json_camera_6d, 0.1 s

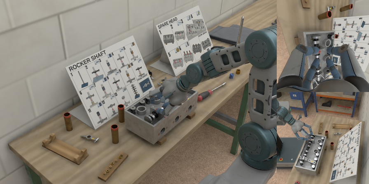R 86 42 1219, -45 42 79, 5 -87 49, 40, tips 0 -30 158, 30 0 157, 0 29 157, -29 0 158. Base. Camera 908, -1 -82 -57
{"arm": {"position": [0.086, 0.042, 1.219], "rotation": [-0.891, -0.258, -0.373, 0.048, -0.872, 0.488], "gripper": 0.040, "thumb": [0.000, -0.030, 0.158], "index": [0.030, 0.000, 0.157], "middle": [0.000, 0.029, 0.157], "ring": [-0.029, 0.000, 0.158]}, "base": [0.000, 0.000, 0.000]}

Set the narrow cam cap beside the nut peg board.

{"arm": {"position": [0.086, 0.044, 1.221], "rotation": [-0.891, -0.258, -0.372, 0.048, -0.871, 0.489], "gripper": 0.040, "thumb": [0.000, -0.031, 0.158], "index": [0.030, 0.000, 0.157], "middle": [0.000, 0.030, 0.158], "ring": [-0.030, 0.000, 0.158]}, "base": [0.000, 0.000, 0.000]}
